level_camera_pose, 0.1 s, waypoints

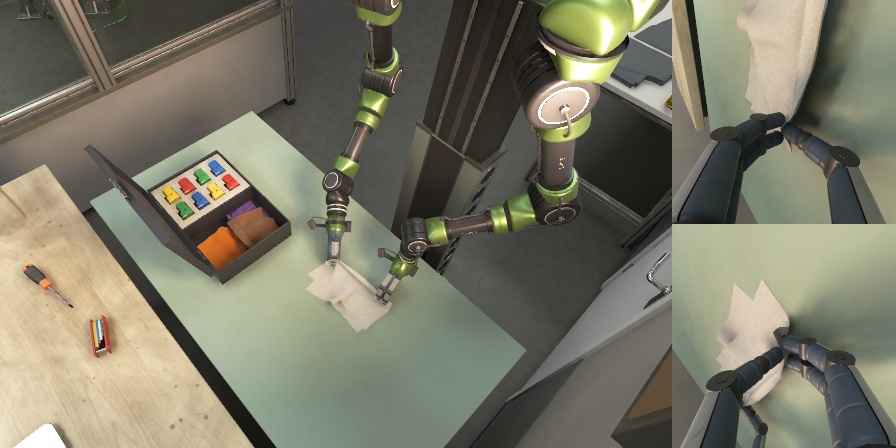R 28 1208 667, -4 85 -53, 2 53 85, 0, tips 0 -9 144, 12 6 146, -12 7 146. L 177 1207 544, -43 70 -56, 43 71 56, 0, tips 0 7 144, 12 -7 145, -12 -7 145. Base. Camera 2084, 2 83 55, 100 -3 0
R507802417496585447502553585000t500500500i500500500m500500500 L544802386457570444543571556000t500500500i500500500m500500500 B500500500

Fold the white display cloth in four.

R507802416496585447502553585000t500500501i500501500m500500499 L545802387457570444543571556001t500501500i500499500m500499500 B500501500
